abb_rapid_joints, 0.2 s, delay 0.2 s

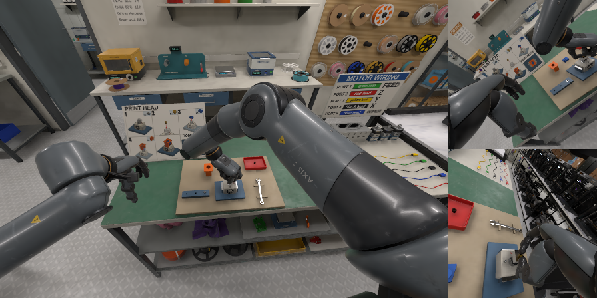R joints 107 13 -139 66 142 -81 173, 567 -143 103, 0 0 -100, -65 -76 0, 0, tips 17 33 108, 25 54 109, 6 45 64, -14 43 56. L joints 26 63 -30 142 42 -87 57, 482 158 263, 0 0 -100, -99 15 0, 69, tips 17 -4 124, 27 -89 125, 6 -90 125, -13 -40 66. Torso joints 756. Camera 132 -19 667, 73 -17 -66, -22 -98 0
T_ROB_R: MoveAbsJ [106.9,12.7,-138.9,66.2,142.1,-80.6,172.6], vmax, fine, tool0;
T_ROB_R: g_MoveTo 0.1;
T_ROB_R: Set_thumb [17.0,33.1,107.5];
T_ROB_R: Set_index [24.6,54.3,109.5];
T_ROB_R: Set_middle [5.6,45.1,63.5];
T_ROB_R: Set_ring [-13.5,42.7,56.4];
T_ROB_L: MoveAbsJ [26.3,63.2,-29.6,142.5,42.1,-86.9,57.4], vmax, fine, tool0;
T_ROB_L: g_MoveTo 68.6;
T_ROB_L: Set_thumb [17.2,-4.3,123.8];
T_ROB_L: Set_index [27.4,-89.0,124.9];
T_ROB_L: Set_middle [5.6,-89.6,125.0];
T_ROB_L: Set_ring [-13.1,-39.9,66.5];
Set_torso [756.4];

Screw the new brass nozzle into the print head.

T_ROB_R: MoveAbsJ [107.7,13.4,-138.4,68.9,139.6,-79.3,171.4], vmax, fine, tool0;
T_ROB_R: g_MoveTo 5.1;
T_ROB_R: Set_thumb [17.0,29.2,107.6];
T_ROB_R: Set_index [24.7,58.2,109.7];
T_ROB_R: Set_middle [5.6,45.2,63.5];
T_ROB_R: Set_ring [-13.4,42.8,56.3];
T_ROB_L: MoveAbsJ [26.3,63.2,-29.5,142.5,42.1,-87.0,57.4], vmax, fine, tool0;
T_ROB_L: g_MoveTo 68.5;
T_ROB_L: Set_thumb [17.2,-3.5,123.8];
T_ROB_L: Set_index [27.7,-88.8,124.9];
T_ROB_L: Set_middle [5.6,-89.9,125.0];
T_ROB_L: Set_ring [-13.2,-40.3,66.2];
